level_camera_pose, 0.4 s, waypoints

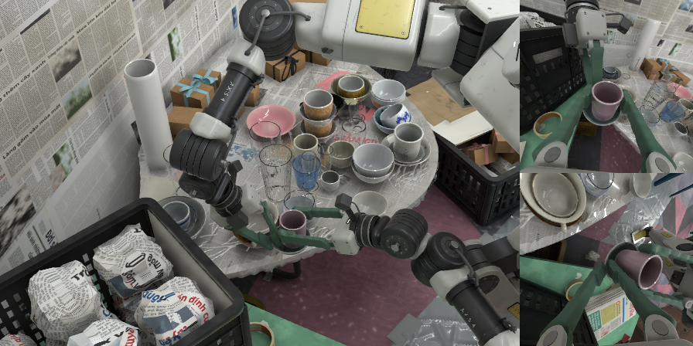R -46 1131 928, 50 87 3, 87 -50 6, 4. L 1 1087 931, -84 34 43, 45 0 89, 53. Camera 1300, -5 71 71, 100 6 0
R488783482550587503587450506004 L500772483416534543545500589053

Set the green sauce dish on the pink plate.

R488783482550587503587450506001 L500774483416534543546500589067
